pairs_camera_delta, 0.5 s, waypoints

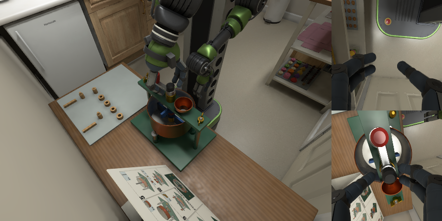R 9 -71 524, 15 56 82, 80 -55 23, 39, tips 0 -28 145, 12 28 146, -12 28 147. L 191 -97 943, 4 60 80, 73 -56 38, 36, tips 0 27 146, 12 -26 147, -12 -26 147. Base. Camera 1429, -4 -60 -80

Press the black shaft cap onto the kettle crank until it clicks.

R: position x=-25 y=-55 z=-8 rotation rx=-0.1 ry=-0.6 rz=-0.8 grip=+1 thumb thumb_x=+0 thumb_y=-1 thumb_z=+1 index index_x=+0 index_y=+1 index_z=+0 middle middle_x=+0 middle_y=+0 middle_z=+0 | L: position x=+0 y=+0 z=+0 rotation rx=+0.0 ry=+0.0 rz=+0.0 grip=+1 thumb thumb_x=+0 thumb_y=+1 thumb_z=+0 index index_x=+0 index_y=+0 index_z=+0 middle middle_x=+0 middle_y=+0 middle_z=+0 | base forward=+0 left=+0 turn_left=+0.0
